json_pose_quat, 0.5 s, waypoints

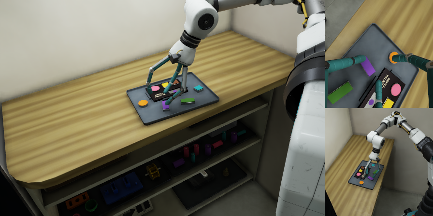R 489 -242 57, 40 27 -88, 85 -47 24, 64, tips 0 -39 200, 33 19 199, -33 19 199. Base. Camera 80 389 577, 43 -66 -61, -87 -49 -8
{"arm": {"position": [0.489, -0.242, 0.057], "rotation": [0.007, -0.822, -0.513, -0.248], "gripper": 0.064, "thumb": [0.000, -0.039, 0.200], "index": [0.033, 0.019, 0.199], "middle": [-0.033, 0.019, 0.199]}, "base": [0.000, 0.000, 0.000]}

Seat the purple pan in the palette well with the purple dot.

{"arm": {"position": [0.487, -0.235, 0.027], "rotation": [0.005, -0.825, -0.505, -0.251], "index": [0.033, 0.019, 0.200], "middle": [-0.034, 0.019, 0.199]}}
